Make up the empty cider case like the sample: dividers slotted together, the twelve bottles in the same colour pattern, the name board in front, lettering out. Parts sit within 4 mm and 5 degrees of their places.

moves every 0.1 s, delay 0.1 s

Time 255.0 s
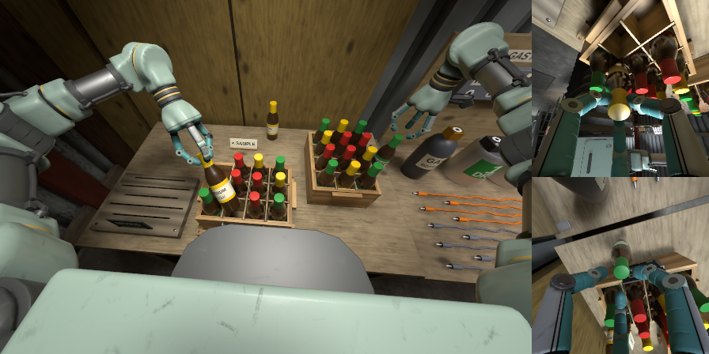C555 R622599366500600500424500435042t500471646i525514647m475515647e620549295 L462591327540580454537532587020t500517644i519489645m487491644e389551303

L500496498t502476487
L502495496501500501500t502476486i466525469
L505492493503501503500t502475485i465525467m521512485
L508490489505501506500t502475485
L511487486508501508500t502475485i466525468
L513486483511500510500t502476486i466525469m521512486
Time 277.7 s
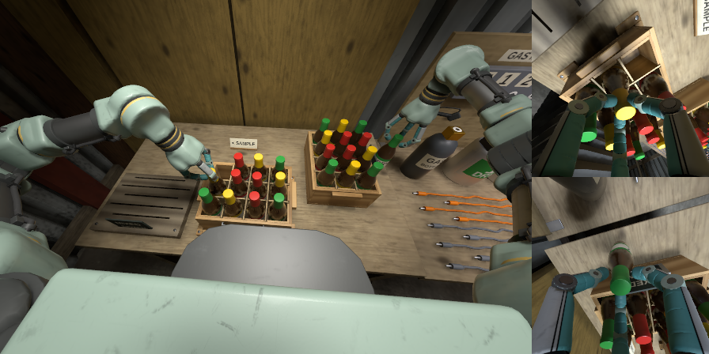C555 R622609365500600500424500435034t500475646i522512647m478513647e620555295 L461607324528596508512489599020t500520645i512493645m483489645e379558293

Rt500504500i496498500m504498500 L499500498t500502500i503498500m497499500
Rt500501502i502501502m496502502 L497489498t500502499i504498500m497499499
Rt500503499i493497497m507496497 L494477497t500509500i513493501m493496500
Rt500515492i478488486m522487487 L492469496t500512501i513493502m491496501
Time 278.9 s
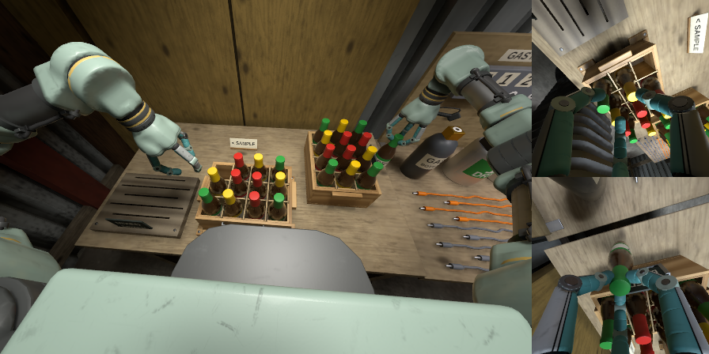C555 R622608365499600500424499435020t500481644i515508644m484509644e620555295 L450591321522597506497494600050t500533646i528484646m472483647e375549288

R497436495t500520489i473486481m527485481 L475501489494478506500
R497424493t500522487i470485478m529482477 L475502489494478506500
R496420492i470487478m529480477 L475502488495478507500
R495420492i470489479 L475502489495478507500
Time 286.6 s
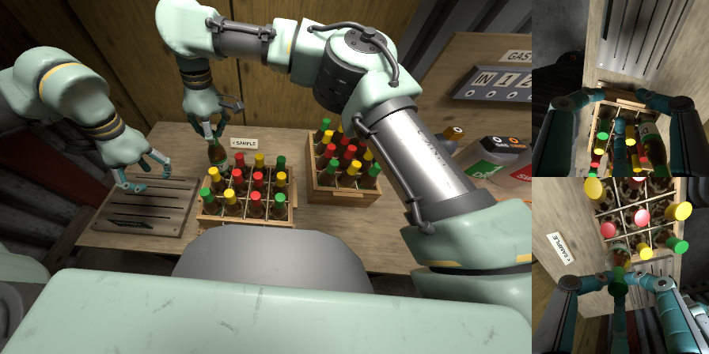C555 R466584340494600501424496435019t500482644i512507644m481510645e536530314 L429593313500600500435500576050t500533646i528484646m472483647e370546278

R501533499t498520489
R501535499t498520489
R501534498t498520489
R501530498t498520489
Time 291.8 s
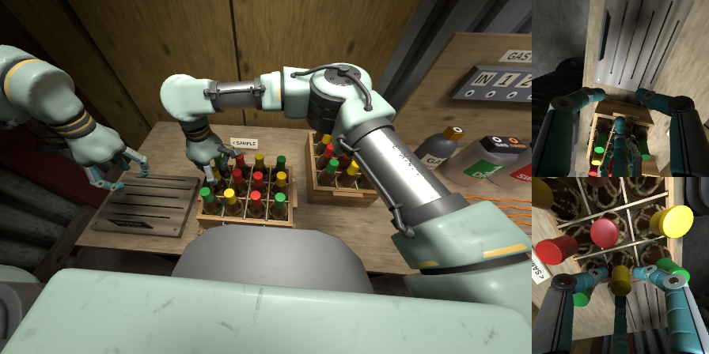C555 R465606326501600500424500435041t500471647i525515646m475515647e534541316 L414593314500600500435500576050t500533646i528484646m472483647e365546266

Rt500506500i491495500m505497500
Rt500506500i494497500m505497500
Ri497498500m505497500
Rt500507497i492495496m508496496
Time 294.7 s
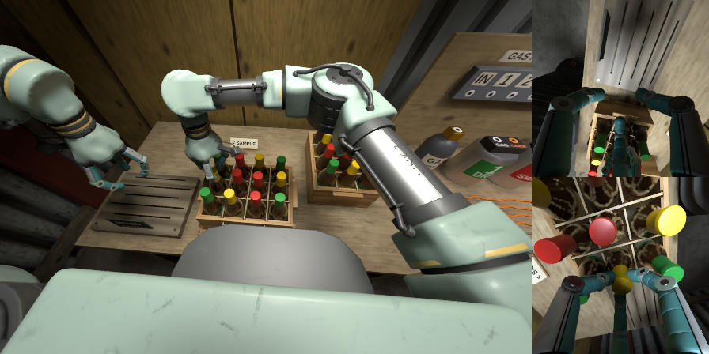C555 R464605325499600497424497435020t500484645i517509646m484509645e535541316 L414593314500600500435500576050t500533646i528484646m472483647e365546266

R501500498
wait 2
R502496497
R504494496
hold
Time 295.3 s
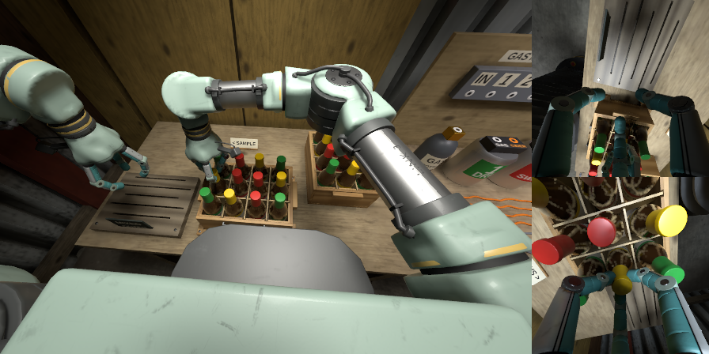C555 R464606325499600497424497435020t500484645i517509646m484509645e535542316 L414593314500600500435500576050t500533646i528484646m472483647e365546266

hold
R502497498i474485482m524492486
R501499499
R501500499
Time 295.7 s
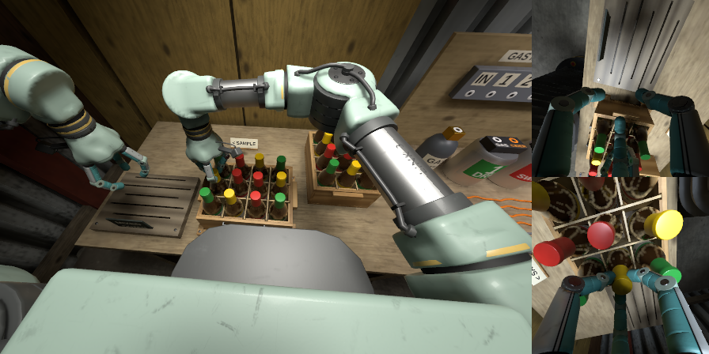C555 R465605325499600497424497435020t500484645i517509646m484509645e536541316 L414593314500600500435500576050t500533646i528484646m472483647e365546266

R501501499
hold
hold
Ri473485482
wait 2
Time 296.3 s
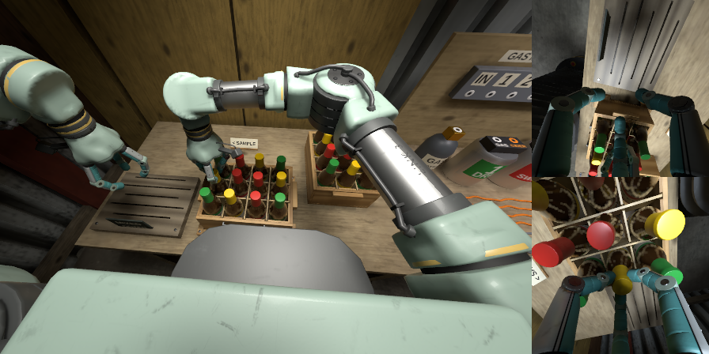C555 R465606325499600497424497435020t500484645i517509646m484510645e536542316 L414593314500600500435500576050t500533646i528484646m472483647e365546266

R501507498t500509496i485492492m513495494
R501511498t500499500i499500500m501500500
R501506498t500498500i501501500m499501500
R501497498t500497500i502501500m498501500
R501479499t500497500i503501500m498501500
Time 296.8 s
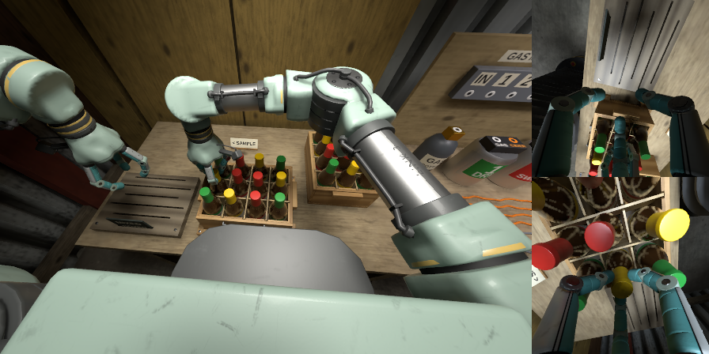C555 R465608325499600497424497435024t500481645i518510647m482511646e535543316 L414593314500600500435500576050t500533646i528484646m472483647e364546266

R501465499t500493500i507504500m494504500
R501460494t500491501i506504500m492504500
R500462487t500492501
R497477470501500500500t500496501m498501501
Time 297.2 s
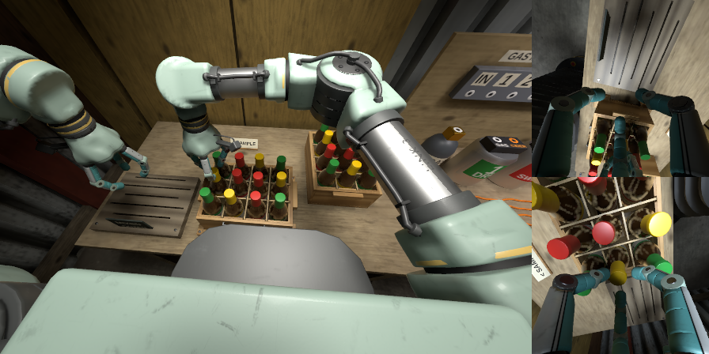C555 R465598324499600497424497435039t500473646i524514647m476514646e536537316 L414593314500600500435500576050t500533646i528484646m472483647e365546266

R494492456502500499500
R493503451502500499500
R494506458502500499500
R497504473
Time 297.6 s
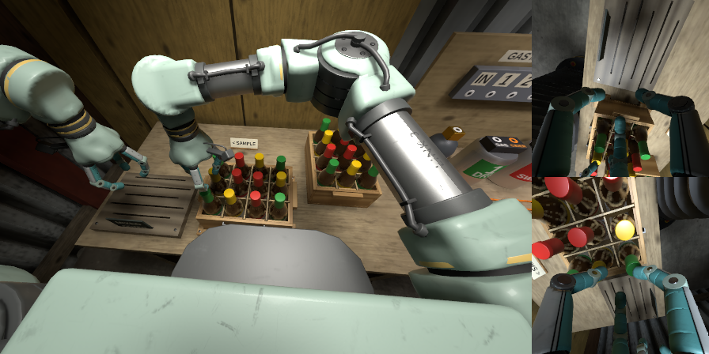C555 R463595312500600499424499435042t500471647i525514647m475515647e534531314 L414593314500600500435500576050t500533646i528484646m472483647e365546266

R499501485
hold
hold
hold
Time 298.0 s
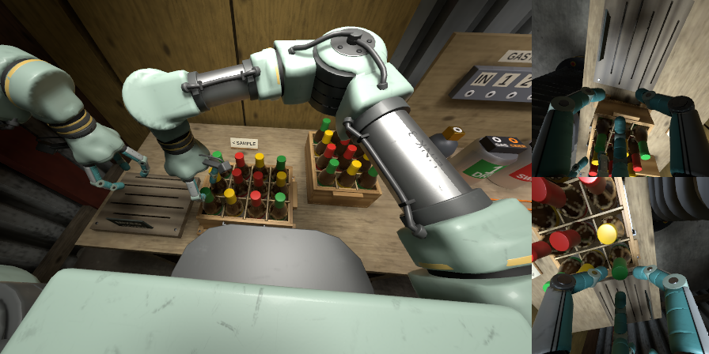C555 R462596308500600500424500435042t500471647i525515647m475515647e532530314 L414593314500600500435500576050t500533646i528484646m472483647e365546266

hold
R500510499501500500500
R500520500
R500528500
R501527500
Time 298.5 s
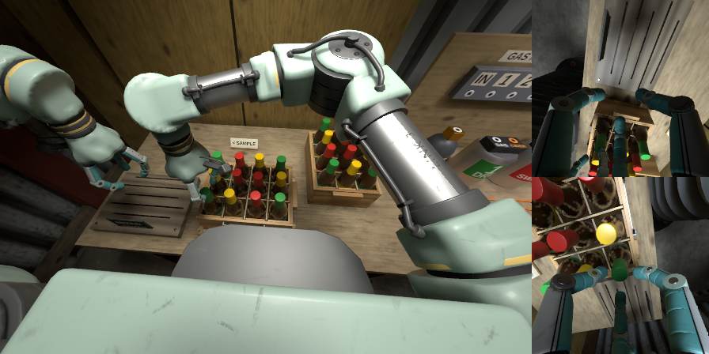C555 R462599308500600500424500435042t500471647i525515647m475515647e532531314 L414593314500600500435500576050t500533646i528484646m472483647e365546266

R501519499
R502510499
hold
hold
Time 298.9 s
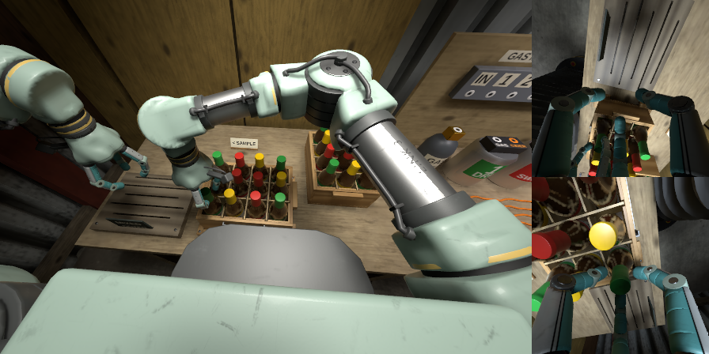C555 R462606308500600500424500435042t500471647i525515647m475515647e531537314 L414593314500600500435500576050t500533646i528484646m472483647e365546266

R501499499
hold
Rt500509500i493496500m507495500
Rt500503499i496498499m504497499
Rt500513495i484491493m516490493
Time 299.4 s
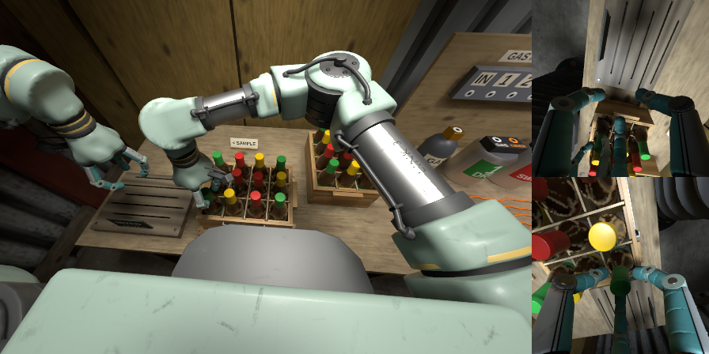C555 R462606308500600500424500435035t500475647i523513647m478513647e532537315 L414593314500600500435500576050t500533646i528484646m472483647e365546266

Rt500505500i496498500m505498500
Rt500502501m499501501
Rt500502499i495497498m506497497
Rt500513493i481489488m521488487
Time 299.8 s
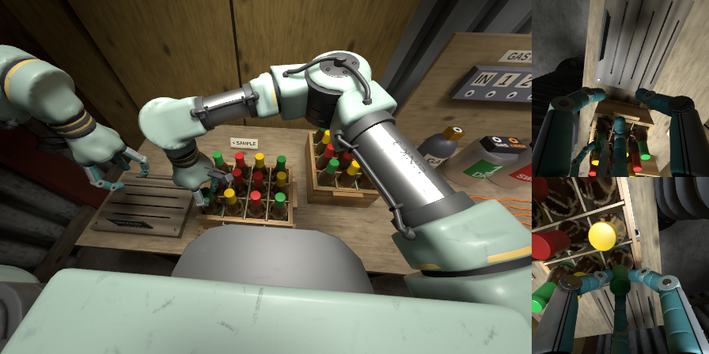C555 R462606308500600500424500435025t500479646i518510646m482511646e532537315 L414593314500600500435500576050t500533646i528484646m472483647e365546266

Rt500515492i480488487m522487486
R501496499m521488487
R501492499t500516492i479489487m522487486
R502487499t500517491i478489487m523487485
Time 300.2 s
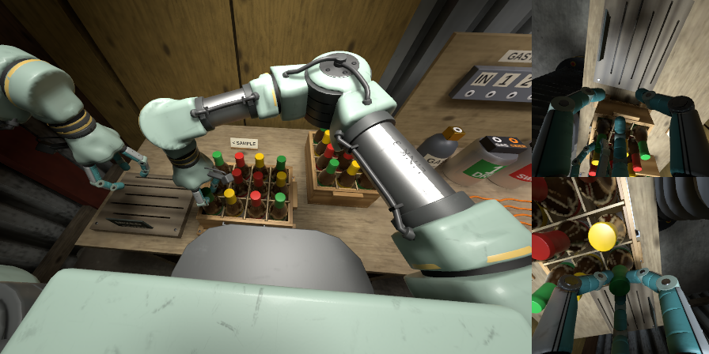C555 R462606308500600500424500435020t500481645i516508644m485509644e532537315 L414593314500600500435500576050t500533646i528484646m472483647e365546266

R504482499t500520489i475488484m525485482
R505483499t500522487i472486481m528483479
R504486499t500524485i471485478m530482476
hold
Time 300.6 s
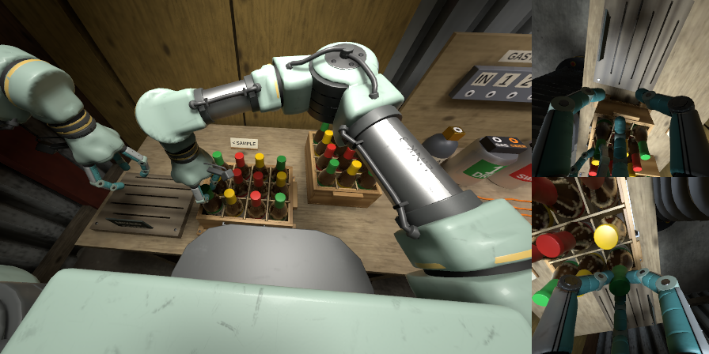C555 R463602308500600500424500435020t500481644i515509644m485509644e532534314 L414593314500600500435500576050t500533646i528484646m472483647e365546266

Rt500523486
hold
hold
hold
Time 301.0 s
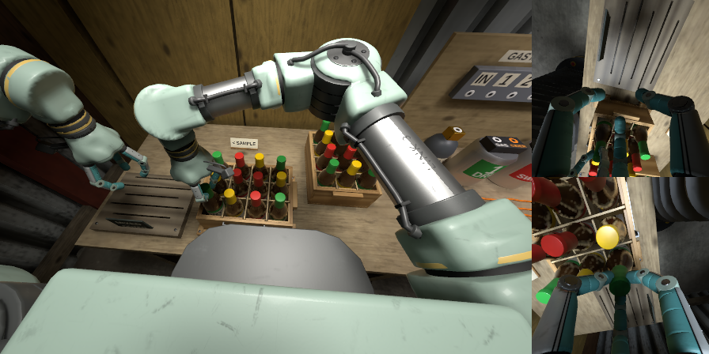C555 R463601308500600500424500435020t500481644i515509644m485509644e533533314 L414593314500600500435500576050t500533646i528484646m472483647e365546266

hold
hold
R501500498
R500504498
R500507498
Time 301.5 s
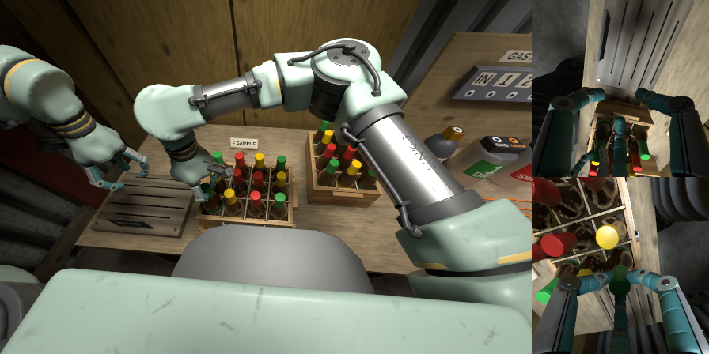C555 R463602308500600500424500435020t500481644i515509644m485509644e533533314 L414593314500600500435500576050t500533646i528484646m472483647e365546266

R501508498
R501506499501500501500i472485479m531481475
R501505498
R501503498
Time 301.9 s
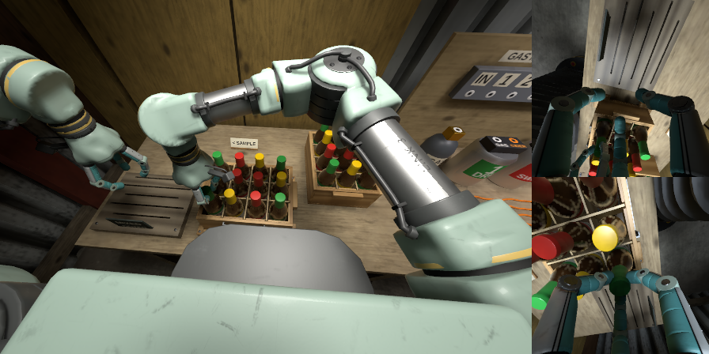C555 R463605308500600500424500435020t500481644i515509644m485509644e532535314 L414593314500600500435500576050t500533646i528484646m472483647e365546266

R501501499
R501499499500500500500
R501498499
hold
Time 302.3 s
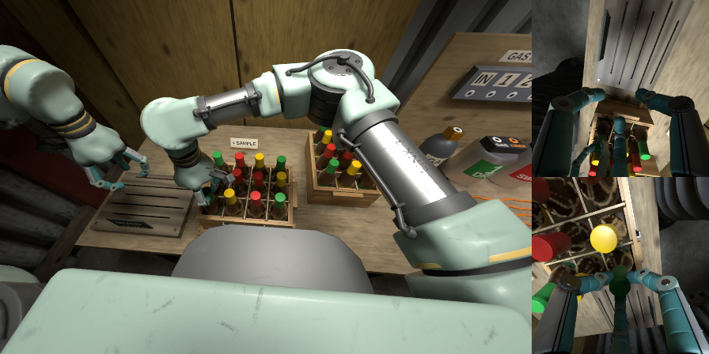C555 R463606308499600501424500435020t500481644i515509644m485509644e533536315 L414593314500600500435500576050t500533646i528484646m472483647e365546266

hold
R501505498t500512494i484492492m517489490
R501509498t500500499i499500500m501500500
R501504498t500499500i501501500m499501500
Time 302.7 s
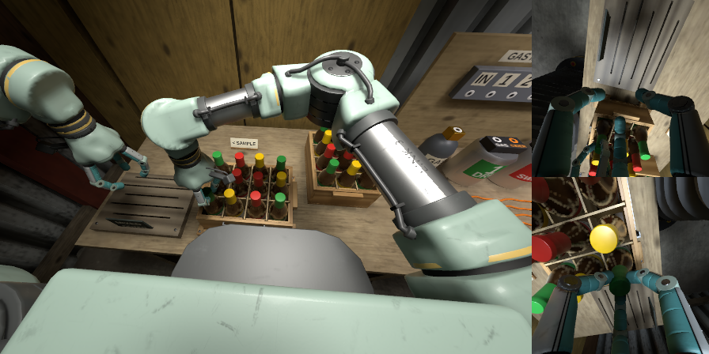C555 R463607308499600501424500435020t500481644i515509644m484509644e533537315 L414593314500600500435500576050t500533646i528484646m472483647e365546266

R502495498t500498500i502502500m498502500
R502479499t500497500i503501500m498501500
R502466499t500497500i503501500m498501500
R505460498m498501500
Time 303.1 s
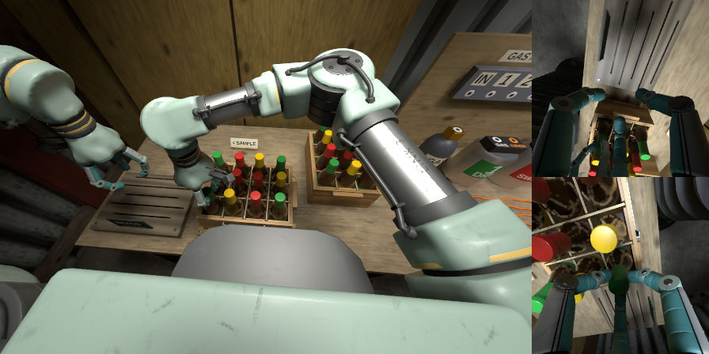C555 R463605308499600501424500435028t500476645i518511645m481511645e532536315 L414593314500600500435500576050t500533646i528484646m472483647e365546266

R512463497i503502500m497502500
R527477496t500498501i504502501m496502501
R541491496499500499500t500497501i505503501m496502501
R545501496t500496502i504502502m497502501
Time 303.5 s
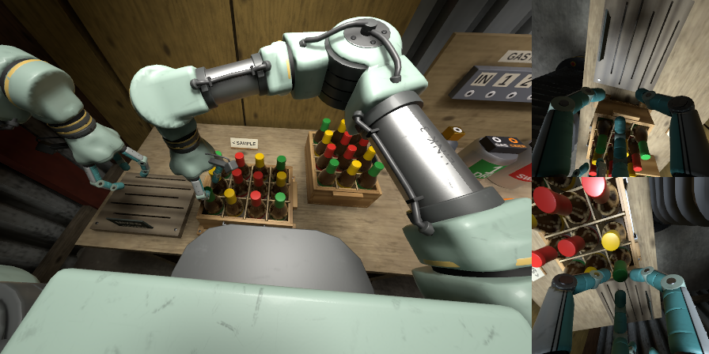C555 R467594307499600501424500435034t500475645i521512645m478513645e536527314 L414593314500600500435500576050t500533646i528484646m472483647e365546266

R540504496
R526503497t500498501
hold
hold
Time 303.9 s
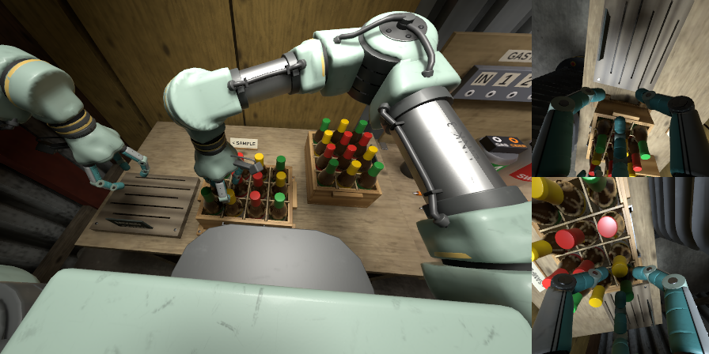C555 R478596306500600500424500435040t500472646i525514647m476514646e547527316 L414593314500600500435500576050t500533646i528484646m472483647e364546266

hold
hold
R502499499
R502505499
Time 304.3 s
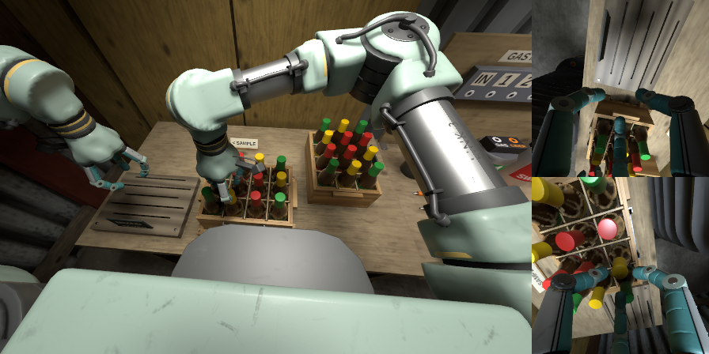C555 R479596307500600500424500435041t500471646i525514647m476514646e548527316 L414593314500600500435500576050t500533646i528484646m472483647e365546266

R501516499
R501525499
R500530499e497528505
R501525499e498525504
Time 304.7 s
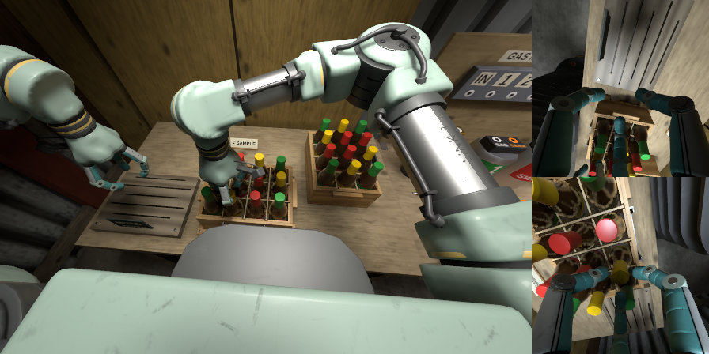C555 R479601307500600500424500435041t500471646i525514647m476514646e548529317 L414593314500600500435500576050t500533646i528484646m472483647e364546266

R501515499
hold
hold
hold
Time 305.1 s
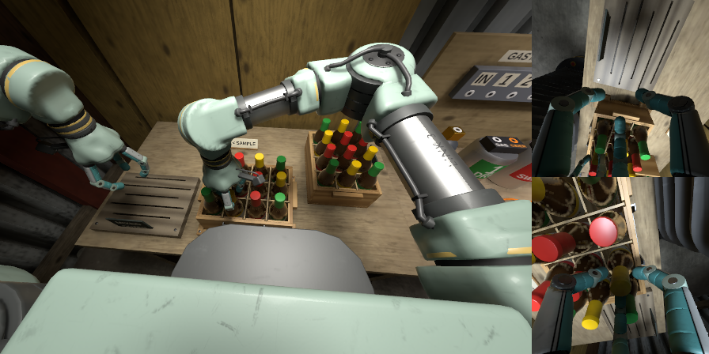C555 R479606307500600500424500435041t500471646i525514647m476514646e547535318 L414593314500600500435500576050t500533646i528484646m472483647e364546266

Rt500504500i496498500m503498500
Rt500511500i491495500m509495500
Rt500507498i490494496m509495497
R501499499t500502500i498499500m501499500
Rt500502499i496498499m503498499
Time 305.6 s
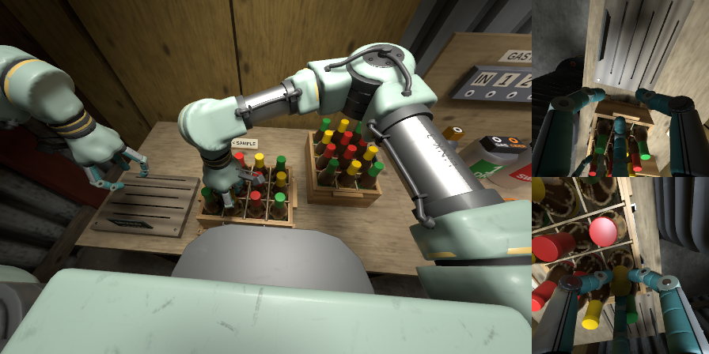C555 R479606307500600500424500435024t500479646i517510645m482511645e547535318 L414593314500600500435500576050t500533646i528484646m472483647e364546266

Rt500514495i483490492m517490492
Rt500525487i470483479m530483480
Rt500525485i469482476m531482477
R501498499t500522487i472484479m529484479
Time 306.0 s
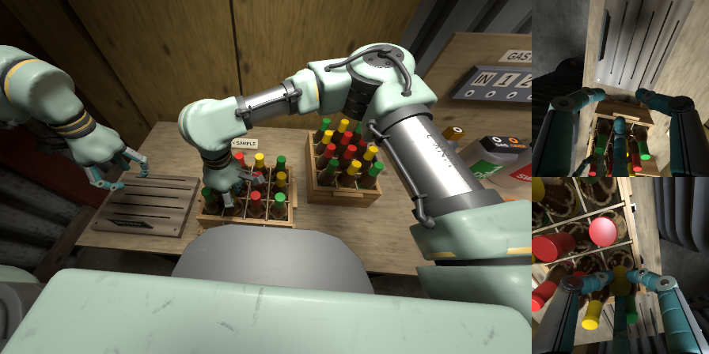C555 R479606307500600500424500435020t500483645i515509645m483510645e547536318 L414593314500600500435500576050t500533646i528484646m472483647e365546266

R501494499t500522487i471484479m529483479
R501490499i471484478m530483478
R503485500t500524486i469483476m532482476
R505482500t500525485i468482474m533481474
R505485499
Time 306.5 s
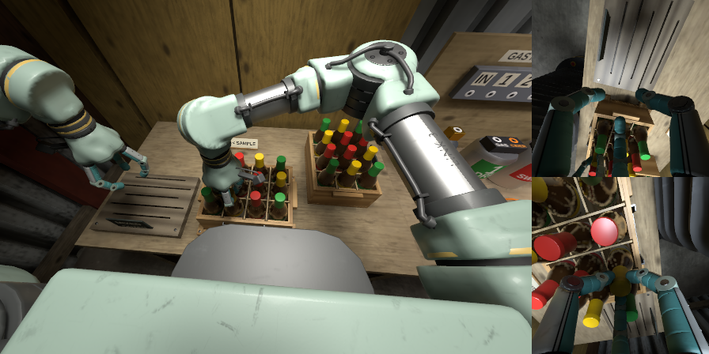C555 R479605307500600500424500435020t500483645i515509645m483510645e548534318 L414593314500600500435500576050t500533646i528484646m472483647e365546266

R504488499
hold
hold
hold
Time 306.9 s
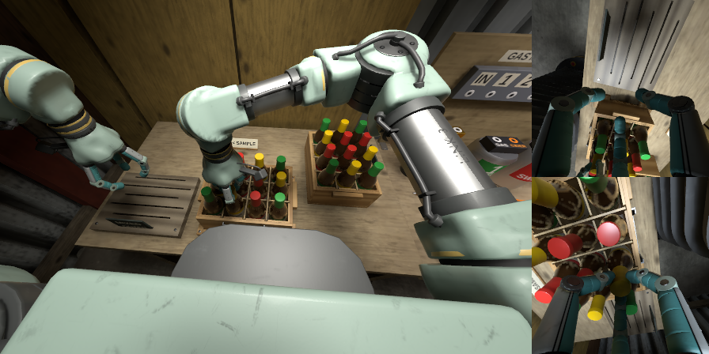C555 R480601307500600500424500435019t500483645i515509645m483510645e549531317 L414593314500600500435500576050t500533646i528484646m472483647e364546266

hold
hold
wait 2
R501501498
R501505498501500501500
